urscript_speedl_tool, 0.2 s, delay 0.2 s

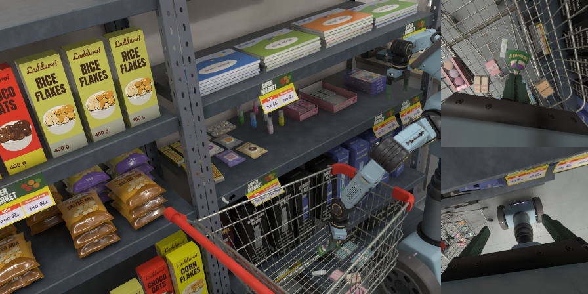R 701 892 1805, 0 100 0, 82 0 57, 110. L 298 1286 1282, -18 98 3, 2 -3 100, 3. Camera 1915, -6 51 86, 99 12 0

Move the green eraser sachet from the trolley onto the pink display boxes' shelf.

speedl(in_tool([0.000, 0.000, 0.000, 0.00, 0.00, 0.00]), a=5) # right
rq_move(0) # right
speedl(in_tool([0.000, 0.000, 0.000, 0.00, 0.00, 0.00]), a=5) # left
rq_move(244) # left
